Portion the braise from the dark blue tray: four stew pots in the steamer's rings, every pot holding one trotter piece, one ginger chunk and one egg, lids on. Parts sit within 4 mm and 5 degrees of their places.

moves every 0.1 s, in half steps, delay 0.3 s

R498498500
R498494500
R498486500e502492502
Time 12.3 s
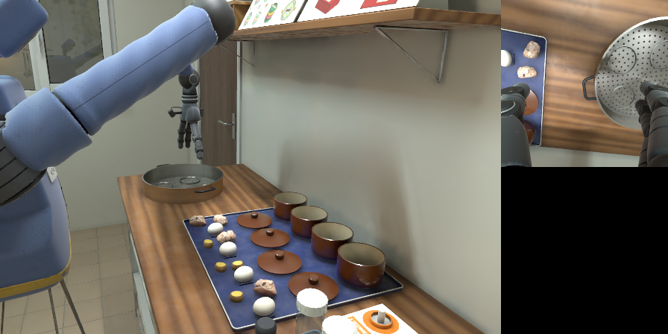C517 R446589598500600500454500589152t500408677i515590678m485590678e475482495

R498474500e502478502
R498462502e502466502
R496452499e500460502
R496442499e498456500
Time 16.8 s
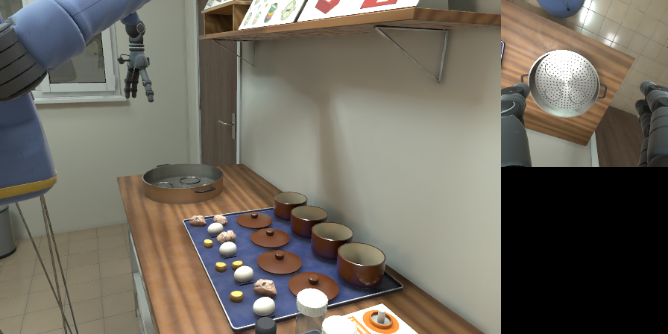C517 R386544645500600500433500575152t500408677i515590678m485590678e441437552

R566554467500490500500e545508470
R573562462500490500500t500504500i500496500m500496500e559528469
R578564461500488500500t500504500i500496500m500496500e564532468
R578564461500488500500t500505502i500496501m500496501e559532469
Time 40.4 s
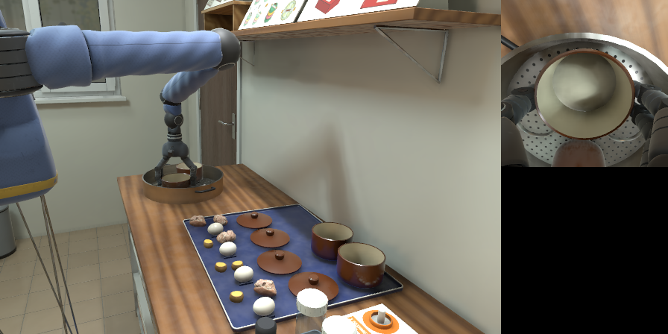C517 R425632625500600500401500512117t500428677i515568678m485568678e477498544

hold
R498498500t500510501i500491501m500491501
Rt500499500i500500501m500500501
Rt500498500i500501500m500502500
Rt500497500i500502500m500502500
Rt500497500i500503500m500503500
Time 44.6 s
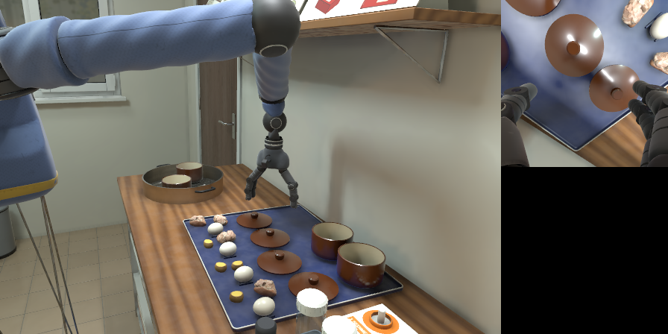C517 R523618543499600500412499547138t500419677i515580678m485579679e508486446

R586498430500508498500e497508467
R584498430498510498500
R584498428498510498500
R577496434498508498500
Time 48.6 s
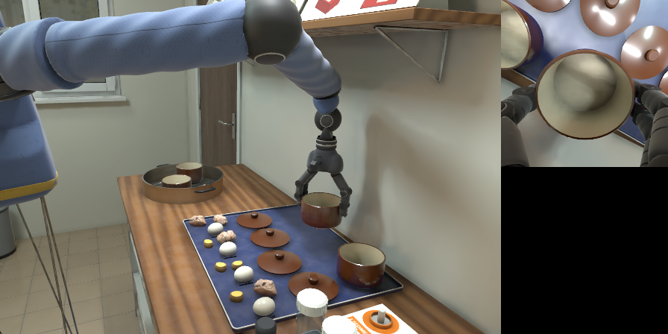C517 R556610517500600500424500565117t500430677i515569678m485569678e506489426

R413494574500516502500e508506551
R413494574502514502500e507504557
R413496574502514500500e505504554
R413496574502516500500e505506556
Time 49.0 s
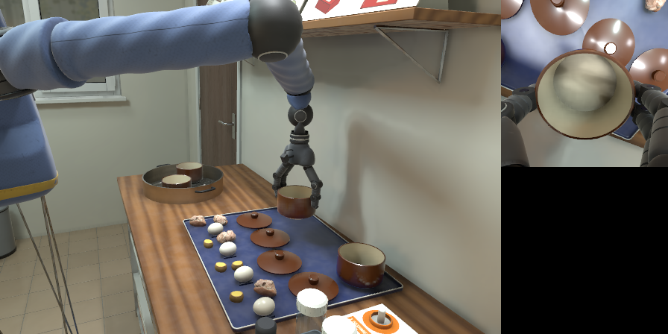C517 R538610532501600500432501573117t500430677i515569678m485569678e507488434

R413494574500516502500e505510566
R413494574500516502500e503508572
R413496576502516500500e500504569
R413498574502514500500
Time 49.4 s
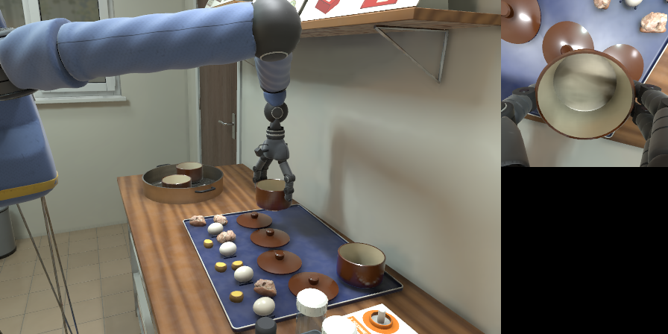C517 R520610548501600500441500581117t500430677i515569678m485569678e508488445

R414496572500514500500e494492578
R414492572500516500500e488472589
R413492574502516500500e486482587
R414496572502514502500e487504581
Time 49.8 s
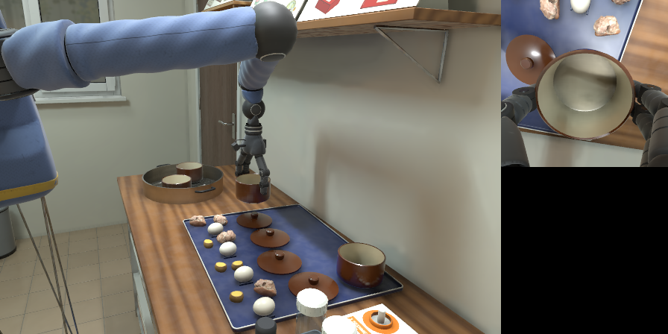C517 R503611564500600500450500587117t500430677i515569678m485569678e508489461

R413496574502514502500e485510583
R415498574500516500500
R413496574500516500500
R413494574502516500500e477514583
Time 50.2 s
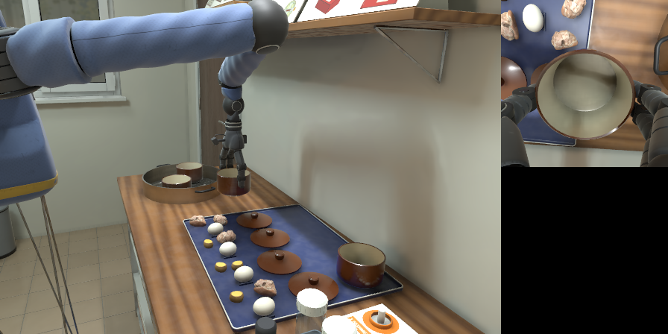C517 R485610579500600500461500592117t500430677i515569678m485569678e506485479

R413494574502514500500e467490589
R413496574502514500500e457476597
R414496572500516500500e459486590
R414494572500516500500e460506586
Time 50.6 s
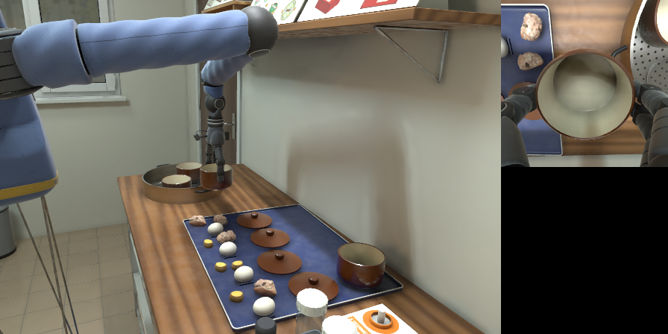C517 R468610595500600500472500596117t500430677i515569678m485569678e501487498

R416494572502516500500e458516583
R415496574502514500500e454514582
R413498574502514500500
R411496574502514500500e446516583
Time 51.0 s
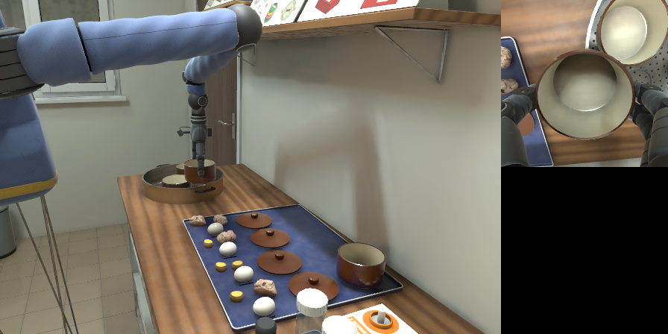C517 R450610611500600499483501599117t500430677i515569678m485569678e492484518

R413494574502516500500e434484584
R413494574500516500500e427480585
R413494574500516498500e428500581
R414498572502516498500e434522574
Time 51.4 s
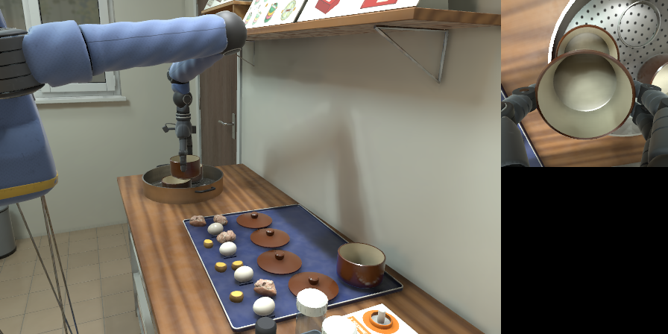C517 R432611626500600500494500600117t500430677i515569678m485569678e481487536

R418498571502514500500e435520566
R425498564502512500500e434520564
R436502552502510500500e442520553
R453524537
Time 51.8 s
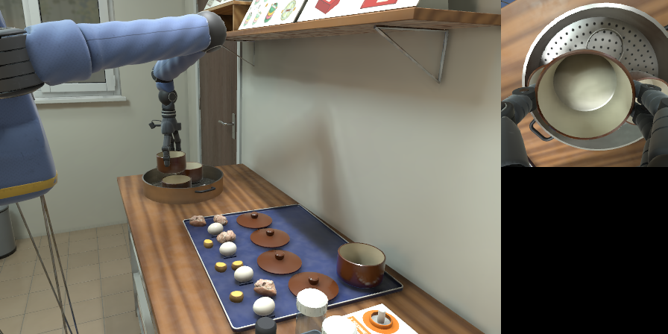C517 R415611642500600499506501600117t500430677i515569678m485569678e466485553

R473558521
R488578508
R494574501e489556514
R498550500e492536509
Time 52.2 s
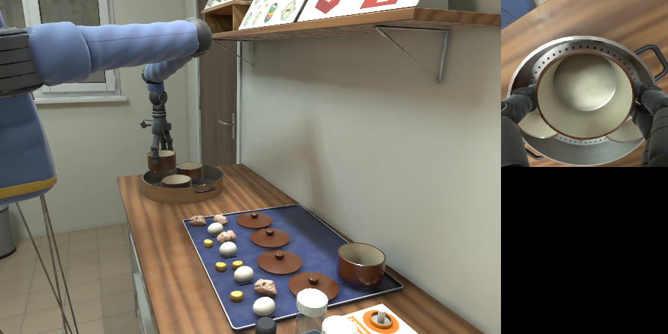C517 R403614653500600499512501599117t500430677i515569678m485569678e454489564

R498522498e500516502
hold
hold
hold
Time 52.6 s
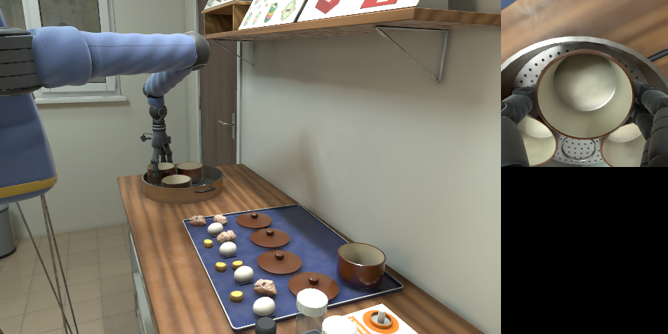C517 R402629653500600499512501599117t500430677i515569678m485569678e452499567

hold
hold
R498496498
hold
hold
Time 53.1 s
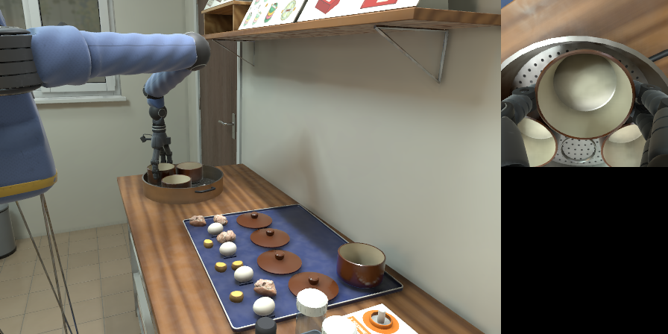C517 R402629653500600500512500599117t500430677i515569678m485569678e452500567

hold
R500508498
R501520496
R499522496
R498514498
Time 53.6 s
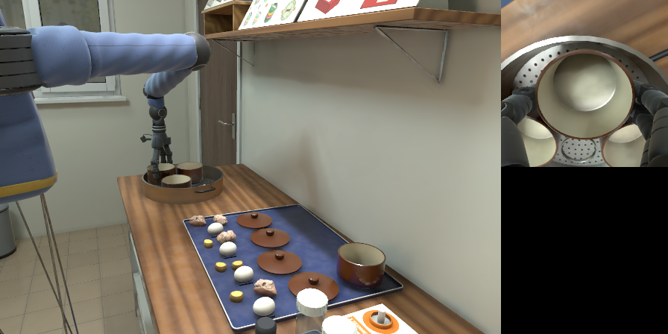C517 R402629653500600500512500599117t500430677i515569678m485569678e452500567

R496504497
hold
hold
hold
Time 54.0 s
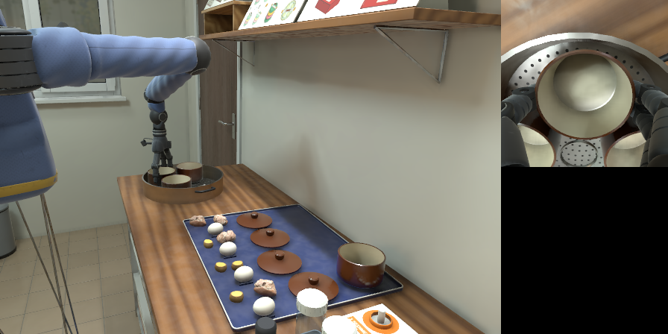C517 R403634653500600500512500599117t500430677i515569678m485569678e452503567

R500498500t500515501i500486501m500486501
Rt500505501i500495501m500495501
Rt500499500i500501500m500501500
Rt500498500i500502500m500502500
Rt500497500i500503500m500503500
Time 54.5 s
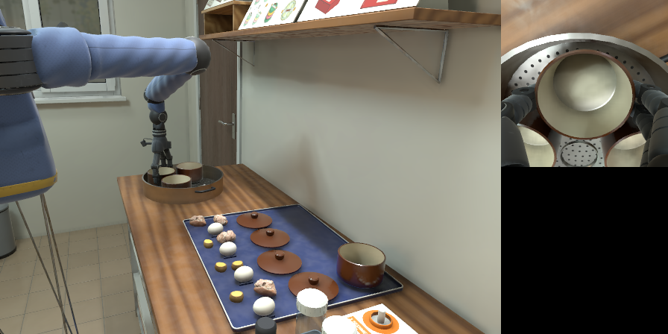C517 R403634652500600500512500599117t500429677i515569678m485569678e452503567

Rt500496500i500504500m500504500
Rt500491500i500509500m500508500
Rt500493500i500507500
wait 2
R498492500
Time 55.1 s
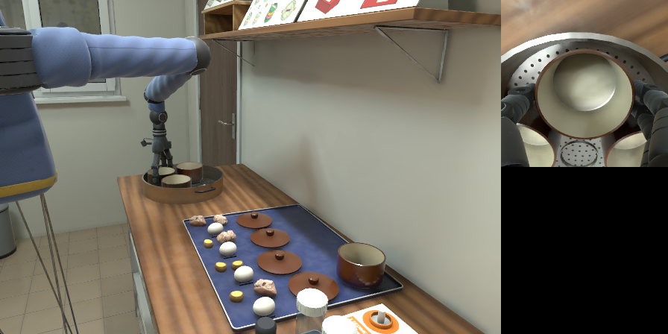C517 R403634652500600500512500599133t500421677i515576679m485577679e452503567

R498464500
R501432496e506460493
R517422479e521446480
R538432457
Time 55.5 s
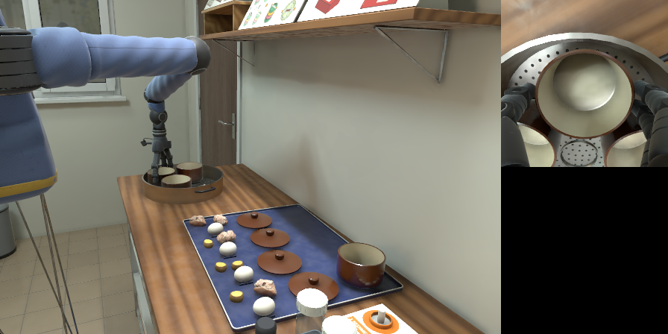C517 R403633652500600500512500599138t500418677i515579679m485580678e452503567

R560458437
R573486425498502500500
R578498420e569490431
R578498420e568488426
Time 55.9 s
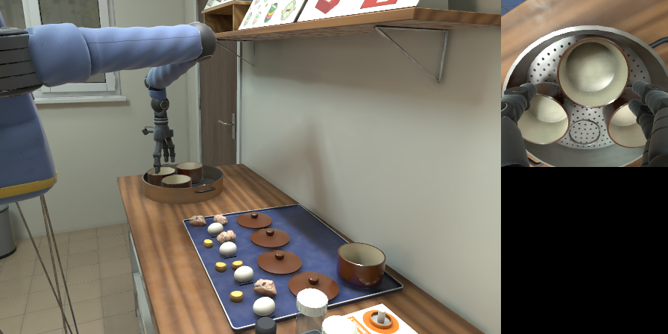C517 R408618647500600501512499599138t500418677i515579679m485580678e458493562

R576496420e567488422
R574498419e563492421
R575498422e559496420
R575498422e555496420
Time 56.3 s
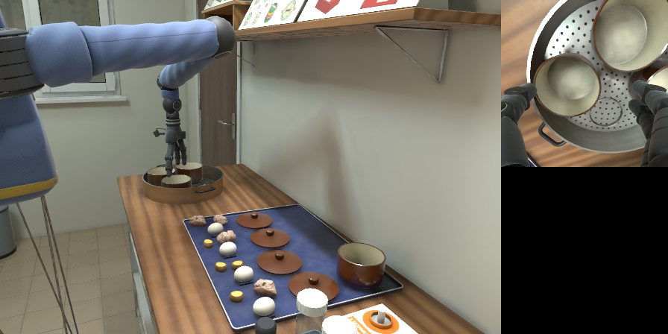C517 R425618630500600501513499599138t500418677i515579679m485580678e473489547

R577498422e552492417
R575500422e551496412
R575498422e547498412
R573498421e543494411
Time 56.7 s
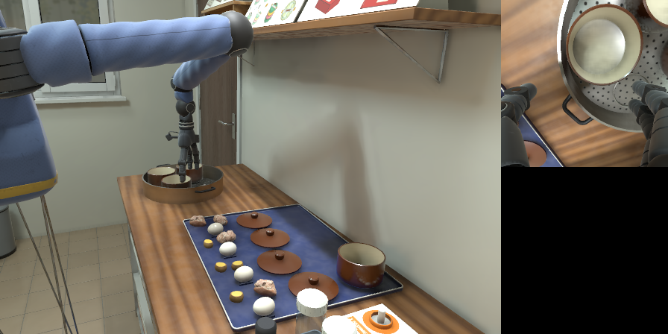C517 R441618613500600501513499599138t500418677i515579679m485580678e486487529

R575498422e539496410
R575498422e535498411
R575498422e531496410
R576498420e527496410
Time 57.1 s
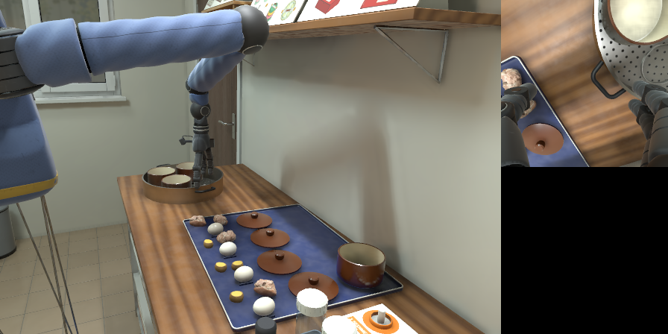C517 R458618596500600501512499599138t500418677i515579679m485580678e496486510

R575496422e526500405
R576498420e521502408
R575498422e516498411
R575498422
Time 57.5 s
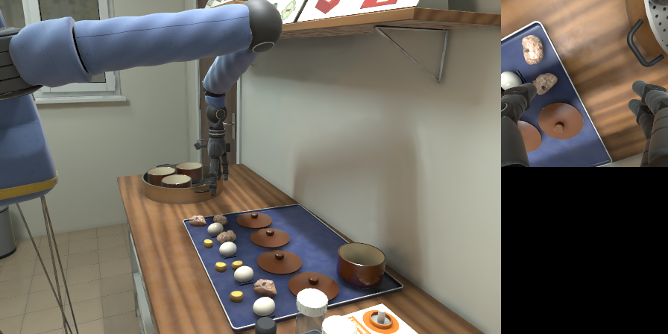C517 R474618580500600501513499599138t500418677i515579679m485580678e503484490

R575496422
R575498422e508502414
R575498422e505502417
R575498422e502504421
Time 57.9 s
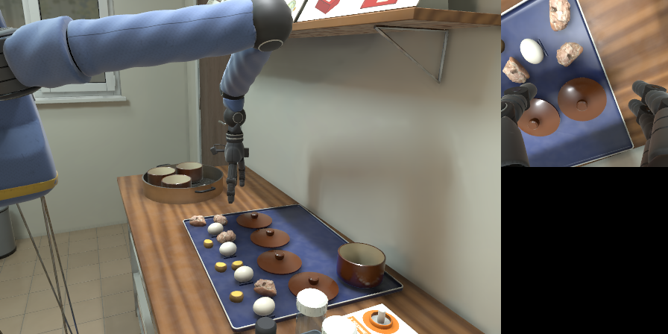C517 R491618563500600500512500599138t500418677i515579679m485580678e507484470

R575496422e500506422
R576498420498500500500e497506424
R573498421
R575498422e496530420
